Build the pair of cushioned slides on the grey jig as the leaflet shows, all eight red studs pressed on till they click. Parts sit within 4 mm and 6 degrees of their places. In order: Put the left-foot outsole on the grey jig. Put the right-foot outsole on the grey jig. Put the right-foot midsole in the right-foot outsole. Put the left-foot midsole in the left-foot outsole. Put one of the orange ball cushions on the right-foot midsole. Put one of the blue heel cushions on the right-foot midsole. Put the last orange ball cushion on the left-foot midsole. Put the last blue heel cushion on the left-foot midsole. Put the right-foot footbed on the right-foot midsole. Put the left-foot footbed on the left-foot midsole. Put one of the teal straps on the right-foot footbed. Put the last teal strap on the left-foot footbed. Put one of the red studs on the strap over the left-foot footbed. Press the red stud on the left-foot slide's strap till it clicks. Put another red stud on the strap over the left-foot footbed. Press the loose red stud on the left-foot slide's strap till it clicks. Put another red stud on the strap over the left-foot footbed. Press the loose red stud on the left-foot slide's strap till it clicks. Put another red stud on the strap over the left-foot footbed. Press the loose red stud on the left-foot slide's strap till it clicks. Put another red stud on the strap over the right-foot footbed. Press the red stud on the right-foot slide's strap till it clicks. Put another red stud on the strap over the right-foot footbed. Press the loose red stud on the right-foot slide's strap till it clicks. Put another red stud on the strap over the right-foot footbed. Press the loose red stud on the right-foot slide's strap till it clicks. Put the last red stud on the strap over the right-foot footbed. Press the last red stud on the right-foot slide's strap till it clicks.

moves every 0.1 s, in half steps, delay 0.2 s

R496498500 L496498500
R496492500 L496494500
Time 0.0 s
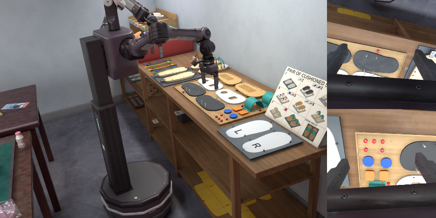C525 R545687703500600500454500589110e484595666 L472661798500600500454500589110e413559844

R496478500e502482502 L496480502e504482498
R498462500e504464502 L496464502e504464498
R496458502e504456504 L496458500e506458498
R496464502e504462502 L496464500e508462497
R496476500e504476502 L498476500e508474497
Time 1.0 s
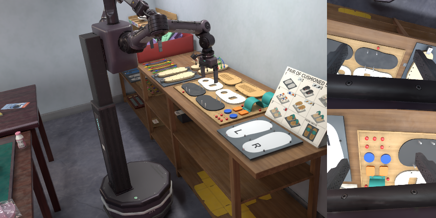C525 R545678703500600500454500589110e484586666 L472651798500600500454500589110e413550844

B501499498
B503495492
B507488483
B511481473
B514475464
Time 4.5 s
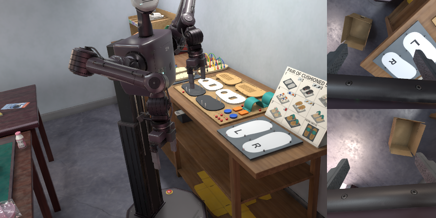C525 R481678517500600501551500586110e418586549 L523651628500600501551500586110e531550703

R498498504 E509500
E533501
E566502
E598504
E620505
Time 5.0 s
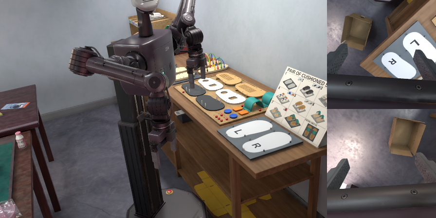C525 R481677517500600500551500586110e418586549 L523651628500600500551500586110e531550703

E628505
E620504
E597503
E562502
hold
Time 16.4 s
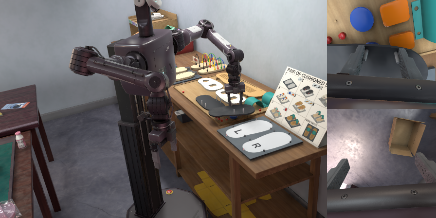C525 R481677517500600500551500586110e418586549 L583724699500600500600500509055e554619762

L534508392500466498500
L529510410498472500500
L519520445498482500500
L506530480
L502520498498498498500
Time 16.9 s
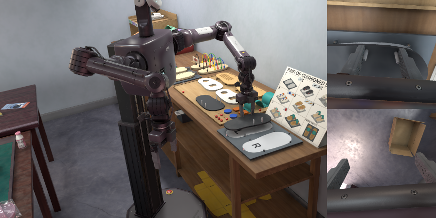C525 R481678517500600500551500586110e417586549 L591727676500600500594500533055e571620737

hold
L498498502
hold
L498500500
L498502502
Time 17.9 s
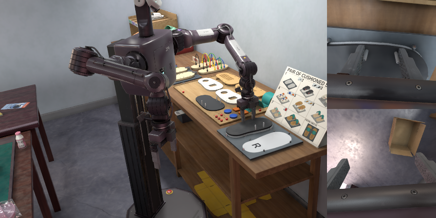C525 R481677517500600500551500586110e417586549 L591734676500600500594500534055e571624735

hold
hold
hold
hold
hold
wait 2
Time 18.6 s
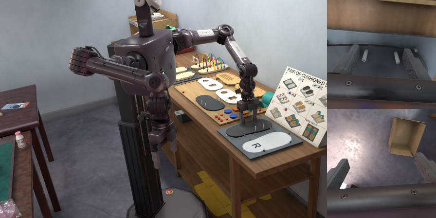C525 R481677517500600500551500586110e417586549 L591735676500600500594500534072e572624735

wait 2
L498474502
L497450507500502500500e497472513
L491448525500512500500
L482458547500524500504
L472470578500540502500
L465476600500556502500
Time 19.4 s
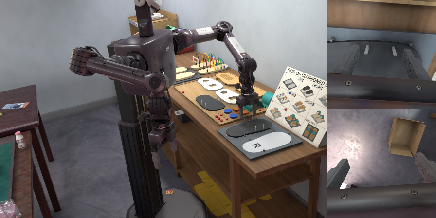C525 R481677517500600500551500586110e417586549 L590726679501600500596500528072e568619743

L459484611500562500500
L459488613500562500500
L457492612500562500500
L459496609500562500500
L459496611502562500500
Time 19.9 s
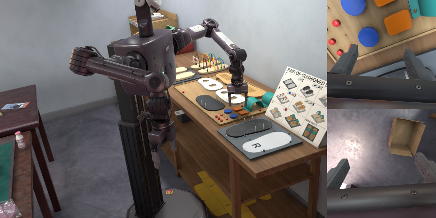C525 R481677517500600500551500586110e417586549 L580720707500600499597500475076e546620769

L459498613502562500500
L459502611500564500500
L459504611500564500500
L460506607502560500500
L464512596502554500500
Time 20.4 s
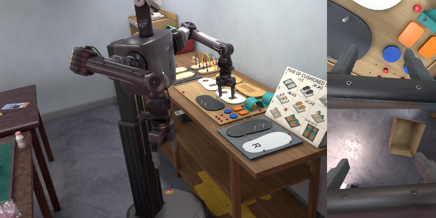C525 R481677517500600500551500586110e418586549 L569720738500600499566500425076e514622782

L476520567502538500500
L486522538500522500500
L493514516500510500500
hold
L498500500
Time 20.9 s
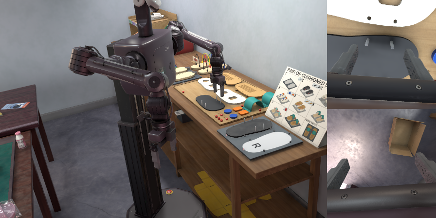C525 R481677517500600500551500586110e418586549 L562725757500600500535500406076e504619784

hold
hold
hold
L500500498
hold
hold
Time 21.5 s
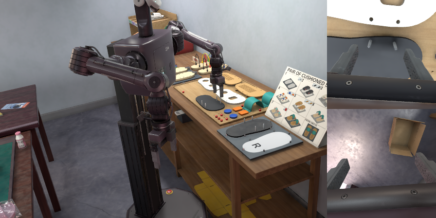C525 R481677517500600500551500586110e418586549 L562725757500600500535500406076e504619784

hold
L498520498e506508501
L498542498e520514498
L498550500
L498544500
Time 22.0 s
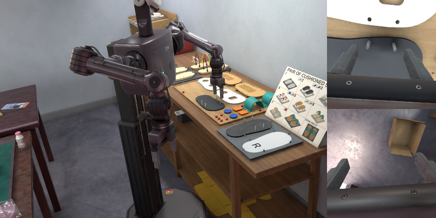C525 R481677517500600500551500586110e418586549 L562730756500600500535500406076e506621783

L498524500
hold
hold
L498498500500502500470
hold
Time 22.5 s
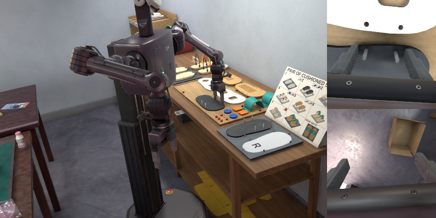C525 R481677517500600500551500586110e418586549 L562736756500600500535500406076e509621783

hold
hold
hold
hold
hold
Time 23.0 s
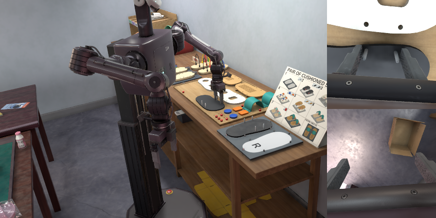C525 R481677517500600500551500586110e418586549 L562736756500600500534500406056e510621783

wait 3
L501478494500496498500
L506460480500492498500
L517458447500480500500e521510495
L530464412498466502500e558516491
L539472391500458502500e592514482
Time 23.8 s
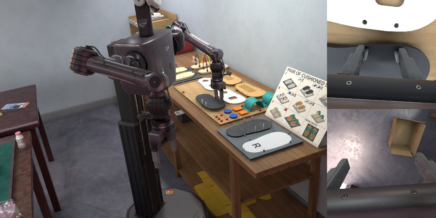C525 R481677517500600500551500586110e418586549 L563731753501600500539500408055e510621783

L544480382500456500500e612500471
L543484380500454500500e626486458
L541486378498454500500
L541490378498454500500
L541490378498452500500
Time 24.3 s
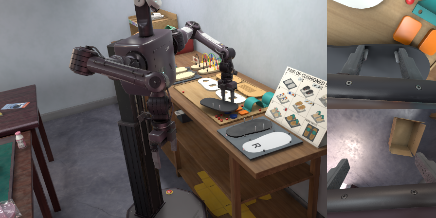C525 R482677517500600500551500586110e418586549 L575725722500600500572500430055e540621773

L541492380500452500500
L543494378500454500500
L543494378498454500500e580496388
L543496378498454500500
L543496380500454500500
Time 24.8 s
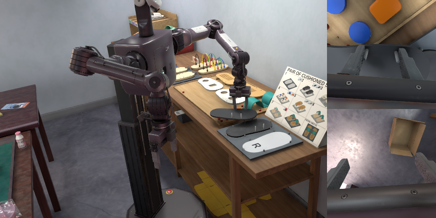C525 R481677517500600500551500586110e418586549 L587723688500600500595500468055e566619746

L541500380500454500500e541512378
L543502380498454498500e528506377
L542502382498454498500
L537506391498460498500
L530514412500466500500
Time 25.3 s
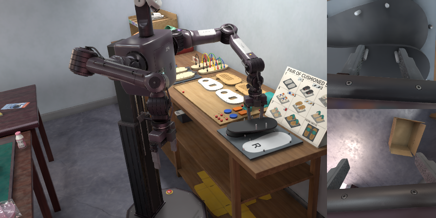C525 R481677517500600500551500586110e417585549 L599723654500600500599500513055e576622713

L519522447500478500500
L508528480498490498500
L504520501
L501506506
hold
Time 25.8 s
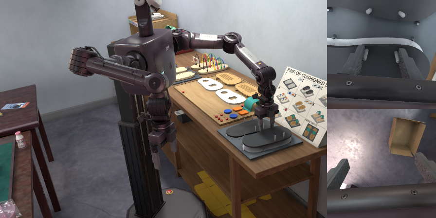C525 R481678517500600500551500586110e417585549 L605729636500600500594500534055e575628697

hold
L497500503500502502500
L495506505
L497518505
L499528504500500500517
